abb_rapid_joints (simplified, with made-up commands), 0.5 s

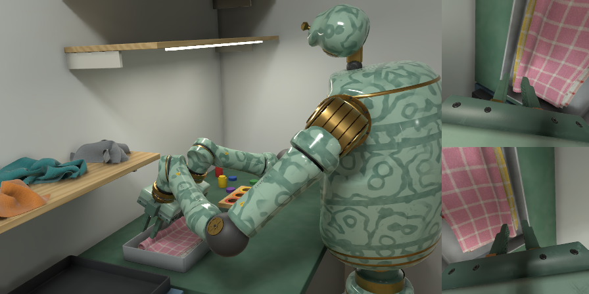R joints 52 -13 -42 69 146 109 99, 589 44 73, 46 0 -89, 89 0 46, 27. L joints 47 28 -39 96 62 -106 -19, 589 209 71, 46 0 -89, -89 0 -46, 24. Torso joints 311. Base. Camera -109 1133 579, 43 -87 -24, -90 -43 -5
T_ROB_R: MoveAbsJ [51.8,-12.8,-42.1,69.4,146.4,109.4,98.6], v10, fine, tool0;
T_ROB_R: g_MoveTo 26.6;
T_ROB_L: MoveAbsJ [46.7,28.1,-39.4,96.4,62.1,-105.7,-19.3], v10, fine, tool0;
T_ROB_L: g_MoveTo 23.9;
Set_torso [311.0];
Set_base [0.0,0.0,0.0];

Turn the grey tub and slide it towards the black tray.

T_ROB_R: MoveAbsJ [52.2,-7.8,-49.2,84.5,143.5,129.1,95.0], v150, fine, tool0;
T_ROB_R: g_MoveTo 29.6;
T_ROB_L: MoveAbsJ [45.0,32.3,-38.2,110.2,74.4,-120.9,-6.0], v150, fine, tool0;
T_ROB_L: g_MoveTo 27.9;
Set_base [0.1,0.1,0.0];
